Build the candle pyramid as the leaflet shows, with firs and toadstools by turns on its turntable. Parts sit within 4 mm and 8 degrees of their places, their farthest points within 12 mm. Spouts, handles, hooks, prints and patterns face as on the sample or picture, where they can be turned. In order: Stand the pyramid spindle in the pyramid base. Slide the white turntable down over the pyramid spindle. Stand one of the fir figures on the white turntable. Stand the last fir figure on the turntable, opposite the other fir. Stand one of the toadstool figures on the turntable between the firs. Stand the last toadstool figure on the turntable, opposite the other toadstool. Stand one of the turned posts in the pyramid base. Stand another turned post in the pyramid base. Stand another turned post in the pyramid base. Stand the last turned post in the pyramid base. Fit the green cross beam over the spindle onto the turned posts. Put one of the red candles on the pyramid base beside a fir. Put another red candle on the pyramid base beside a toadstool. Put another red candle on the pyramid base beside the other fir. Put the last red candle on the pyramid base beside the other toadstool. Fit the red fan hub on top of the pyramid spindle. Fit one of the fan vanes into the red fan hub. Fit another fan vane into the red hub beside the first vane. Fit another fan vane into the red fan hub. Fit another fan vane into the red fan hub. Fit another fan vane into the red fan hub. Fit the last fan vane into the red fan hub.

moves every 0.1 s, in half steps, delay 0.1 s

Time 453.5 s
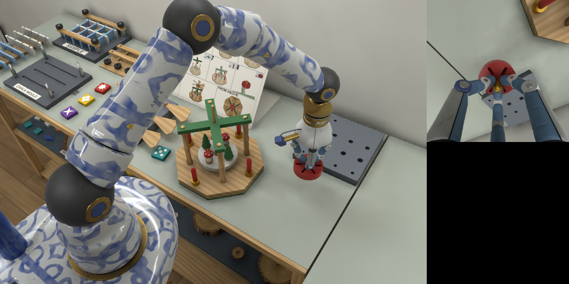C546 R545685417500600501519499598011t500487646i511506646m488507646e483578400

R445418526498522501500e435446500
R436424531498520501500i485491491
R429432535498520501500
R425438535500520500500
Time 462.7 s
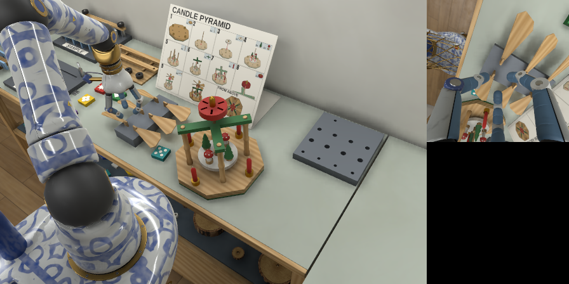C546 R416688478503600497563500578037t500474646i523513646m477513647e405576415

R478516511502500499500
hold
hold
hold
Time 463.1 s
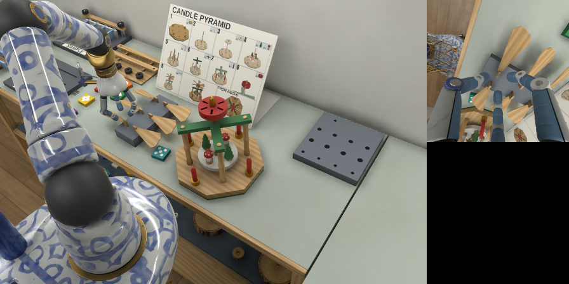C546 R412691480503600498563500578037t500474646i523513646m477513647e402581417

hold
hold
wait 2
R501510502t500504500i496498500m505497500
R501520504500502500500
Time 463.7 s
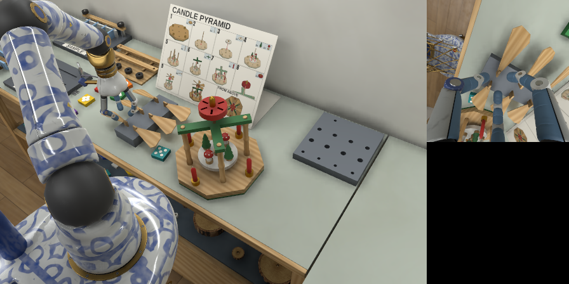C546 R412691480503600498563500578037t500474646i523513646m477513647e402580416

R504530505t500504500i496498500m505497500
R503534503t500504500i496498500m505497499
R503530501t500504500i496498500m505497499
R500522500t500504500i496497500m504497500
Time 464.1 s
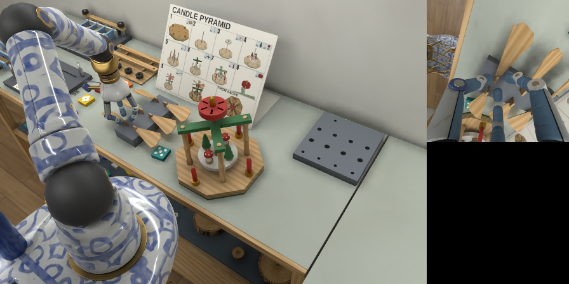C546 R413698481503600498564500577024t500480646i518511646m483510646e402584419

R500512500t500504500i496497500m504498500
Rt500504500i496497500m504498500
Rt500504500i496498500m504498500
Rt500504500i496497500m504498500
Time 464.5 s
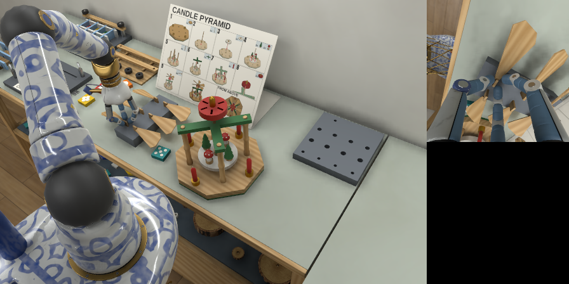C546 R413700481503600498564500577014t500485646i514508647m488507646e402586420

Rt500499500i496497500m504498500
Ri495497500m504497500
Ri495496499m504497500
Ri495496499m505497500
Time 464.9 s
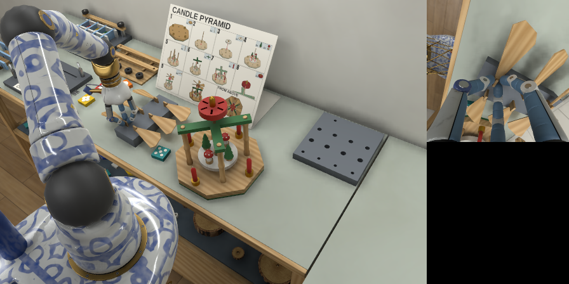C546 R413700481503600498564500577008t500485646i510507647m492505647e402586420

Ri495496499
Rt500503499i496497497m504497497
R499498498t500508497i490493493m510494493
R499488498t500512494i484490489m515491488
R499472498t500512494i484490489m516491489
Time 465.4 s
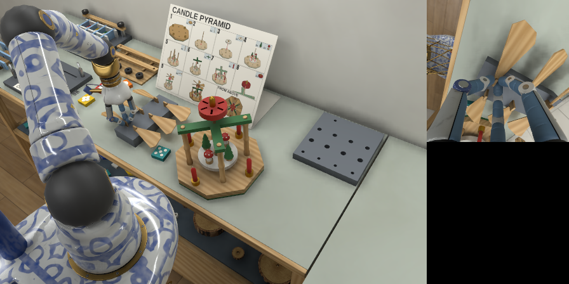C546 R413700481503600498564500577004t500486646i507505647m495503647e402586420

R504452499500494500500t500512494i484490489m516491489
R511438494501486502500m515491489
R528424483499476503500
R548418472498470501500
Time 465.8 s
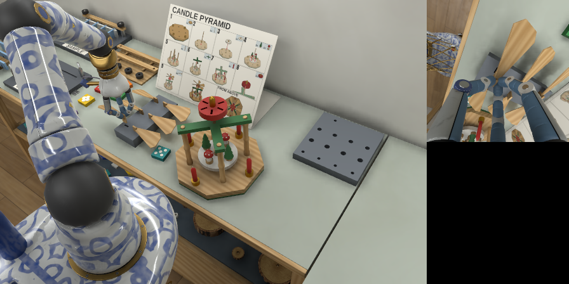C546 R413691480503600499560500580002t500487645i506505646m495503646e404580417

R565422460500466500500
R578432454500464500500e545436456
R583438450498466501500e545444458
R585442450498466501500e549450457
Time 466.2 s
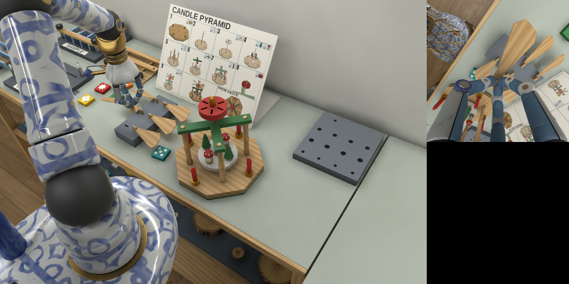C546 R427674472502600500538499592002t500487645i506505646m495503646e413565408

R586446447498464501500e550454454
R586446447498464501500
R587444449498466501500
R587444449498466501500
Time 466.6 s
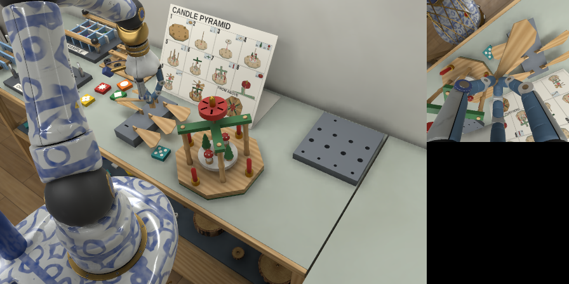C546 R445662461501600500513500599002t500487645i506505646m495503646e424554397

R587446449498464501500
R585446450498466501500
R585446450500466500500
R581450451500468500500
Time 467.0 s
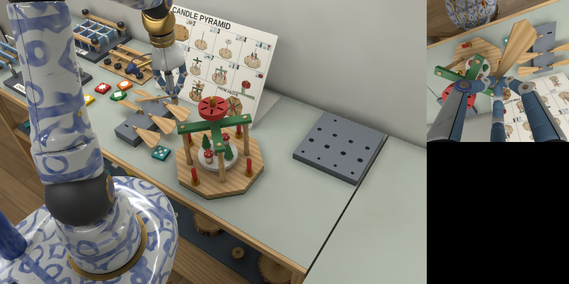C546 R463650449500600500487500599002t500487645i506505646m495503646e433547386

R569462459498474501500
R553476468498478501500
R534498481499484498500
R518512490499490498500
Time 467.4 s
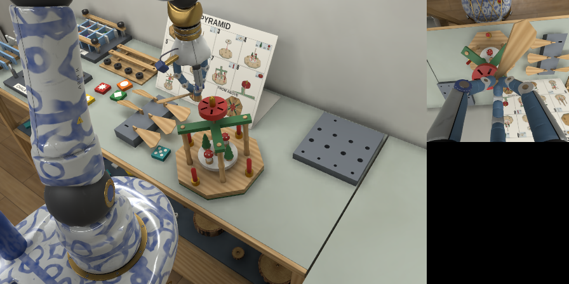C546 R478642440499600500466500594002t500487645i506505646m495503646e438545379

R505512496
hold
hold
hold
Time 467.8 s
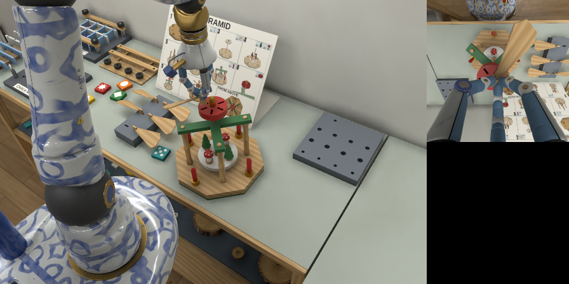C546 R480644439500600500462500592002t500487645i506505646m495503646e439545380

hold
R502500499
hold
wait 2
R500502500504500501500
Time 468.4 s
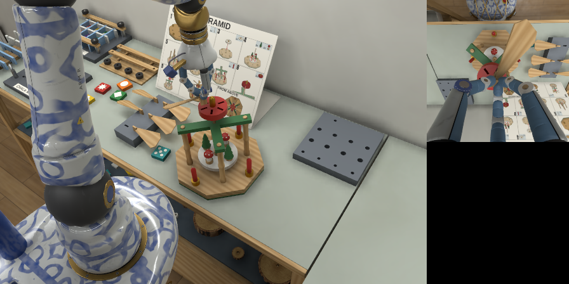C546 R480644439500600500462500593002t500487645i506505646m495503646e439545380

R499506498509498501500
R501510496509498501500
R501514497509498501500
R500516500
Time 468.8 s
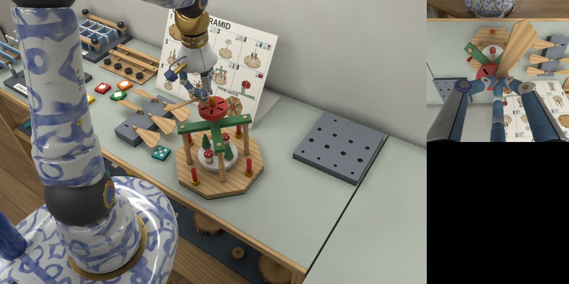C546 R480645438500600504461496592002t500487645i506505646m495503646e439544378

R499516498
R500516500
R500518500
R500522500
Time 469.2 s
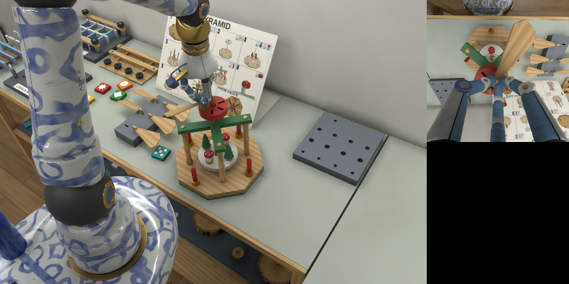C546 R480649438499600507461493592001t500487645i506505646m496503646e440545379

R500522500
R499516498
R500508500
R501500502500502500500
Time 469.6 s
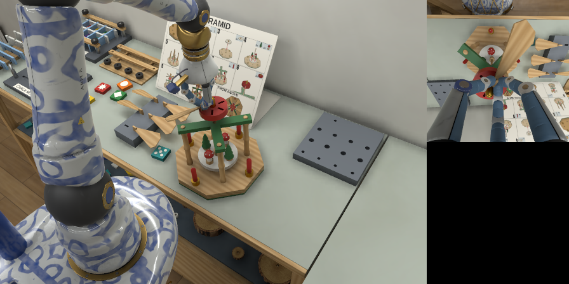C546 R480652438499600507461493592001t500487645i506504646m496503646e440545380

R499496503499502498500
hold
hold
hold
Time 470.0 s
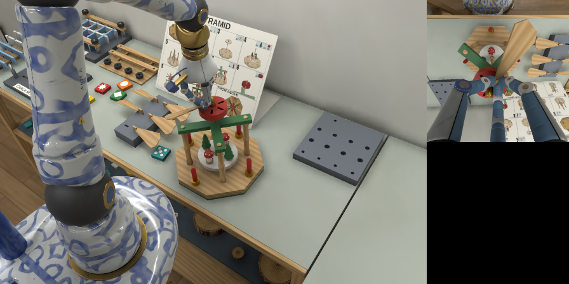C546 R480652439500600507462494592001t500487645i506504646m495503646e440545380

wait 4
Rt500506497i492495495m508495495
Rt500501500i499500500m501500500
Rt500499500i501500500m499500500
Rt500498500i501501500m499500500
Ri501500499m499500499
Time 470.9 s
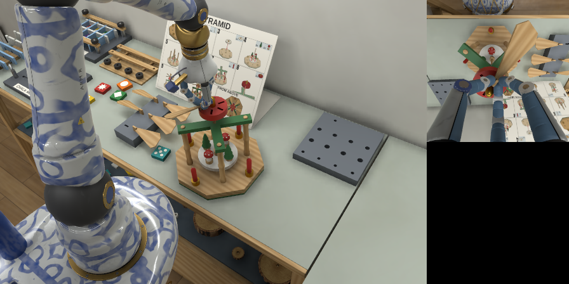C546 R480651439500600507462494592005t500486646i508506647m494504647e440545380

hold
hold
hold
R500494500
R500484500
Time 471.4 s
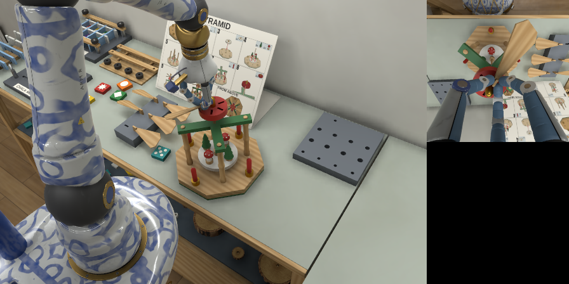C546 R480651439500600507462494592007t500485646i509506646m493505646e440545380

R500478500
R499476498i501501500m498501500
R502482499i503502500m495503500
Rt500501501
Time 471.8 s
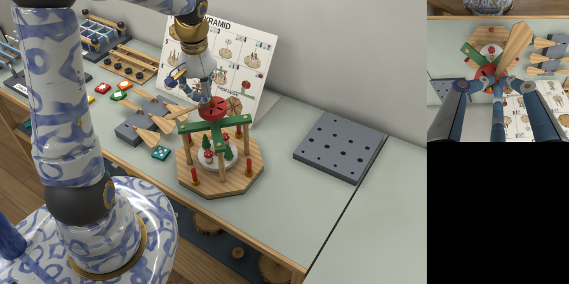C546 R480647439500600507462494592007t500485646i509506646m493504646e439544377

Rm496502501
R500500500i502500501
hold
R498494501500504500500t500494500i506503500m494503500
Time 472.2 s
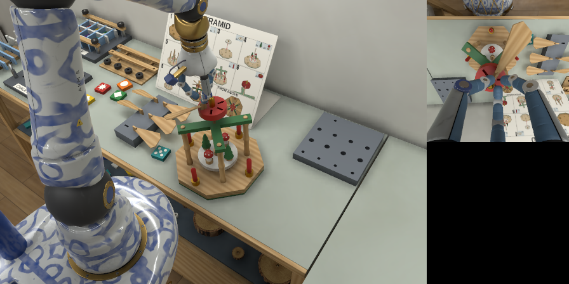C546 R480646438500600507462494592012t500485647i512507647m488507646e439544377

R497482503500506500500t500489500i510506500m490506500
R490478509500510500500t500490500
R479484519498512501500e485502507
R465500534498516501500
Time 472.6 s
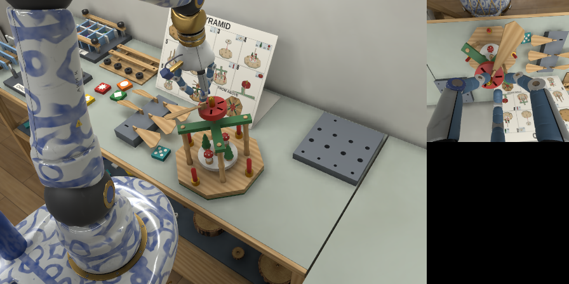C546 R479643440500600506467494594032t500475647i521512647m480512646e439544376

R452522547498522501500
R446542553498528501500m499500500
R441554557498532501500
R439558559499532503500
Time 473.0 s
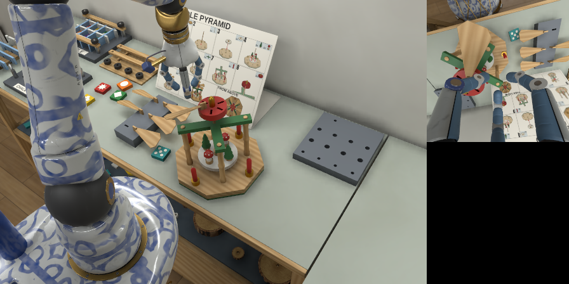C546 R468649450501600504485496599036t500474647i522513647m478513647e435547384

R439560559499532503500
R439562558498534501500
R439560558500534500500
R439560559500532500500
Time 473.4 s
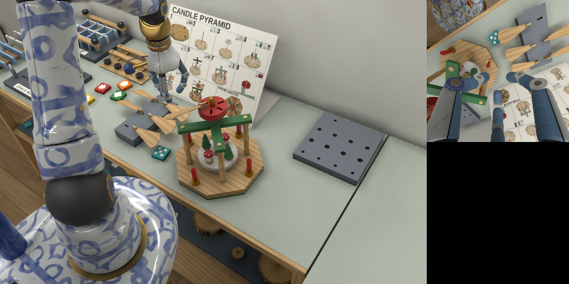C546 R455662463501600502510498599036t500474647i522513647m477513647e429554398

R439560559500532500500
R439562559500534500500e455560556
R439560558500534500500
R439560559500532500500
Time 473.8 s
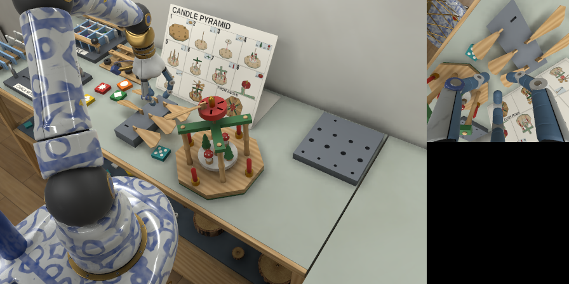C546 R442675477502600500535499594036t500474647i522513647m477513647e421566411

R441560559500532500500
R444558556500532500500
R451552549500528500500
R462540538500520500500
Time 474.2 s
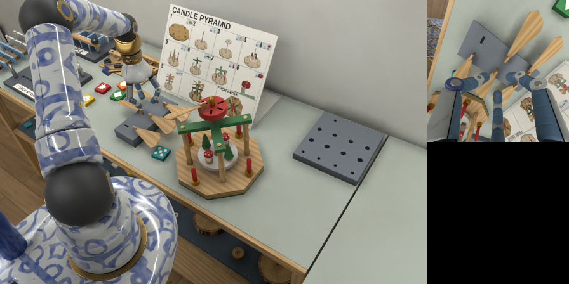C546 R429688489503600498556500583036t500474647i522513647m477513647e413582422

R473526526500514500500
R486512515502508499500
R496504508502504499500
hold
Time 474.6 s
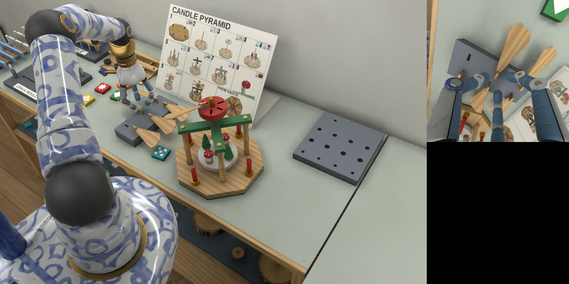C546 R424693494503600497563500577036t500474647i522513647m477513647e410592426

hold
hold
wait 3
R499508498t500505500i495497500m504498500
R499516498501498502500
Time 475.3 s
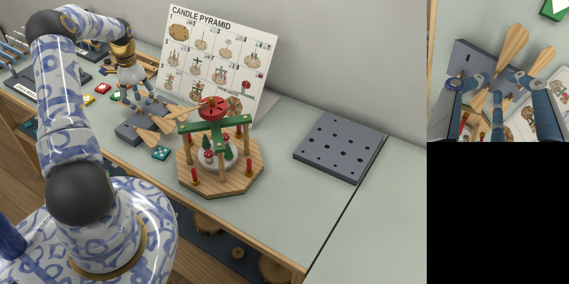C546 R424693494503600498564500577036t500474647i522513647m478513647e410592426

R501522497t500505500i495497500m504498500
R501524497t500505500i495497500m504497500
R499522498t500505500i495497500m504497500
R498516501t500505500i495497500m504497500
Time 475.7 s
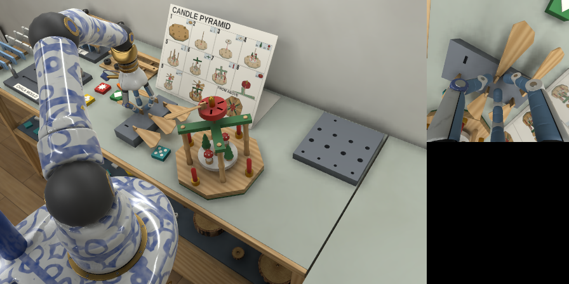C546 R424698494502600498563500578022t500481647i516509647m482510647e410594427

R500508500t500505500i495497500m505498500
Rt500505500i495497500m505498500
R499502498t500505500i495497500m505498500
Rt500500499i494496499m505497500
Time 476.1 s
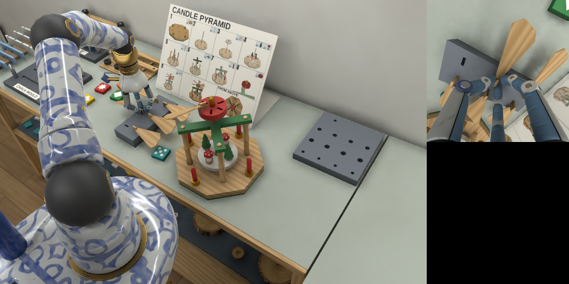C546 R424700494502600498563500578011t500487647i511507648m488507647e411595427

Rt500499500i494495499m505497500
Rt500503499i498497498m502499499
Rt500509497i494495496m506496496
Rt500513494i487491491m512493492
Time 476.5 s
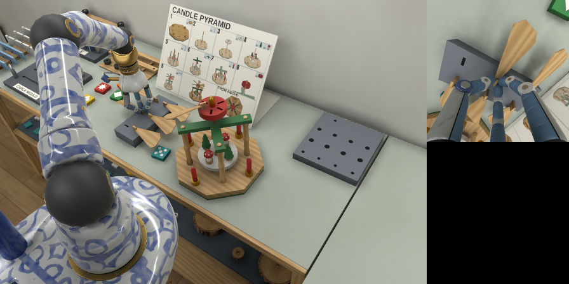C546 R424700494502600498563500578006t500486647i507506648m491505647e411595427

Rt500515492i484489488m514491489
hold
R500496500i486488489m513491491
R500486500
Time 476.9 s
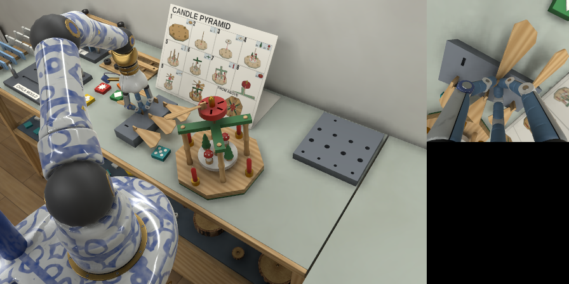C546 R424700494502600498563500578002t500489646i505506646m493505645e410595427

R502474499
R506462494
R513452487
R533448473
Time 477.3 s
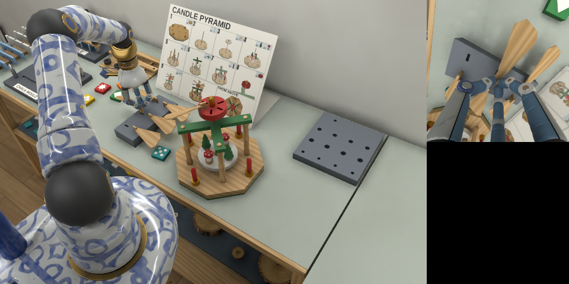C546 R424695493502600498563500578002t500489646i505506646m493505645e411591426

R552444458500498500500e514438470
R565440448e520432464
R568436444500500500500e527430460
R571436441500500500500e530434457
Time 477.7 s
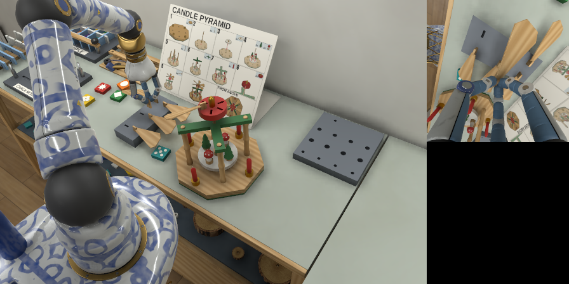C546 R436681483502600499562500578002t500489646i505506646m493505645e414578419

R571436441e530440455
R571436441498498501500e532446454
R572434443e532448454
R571436441e531452452
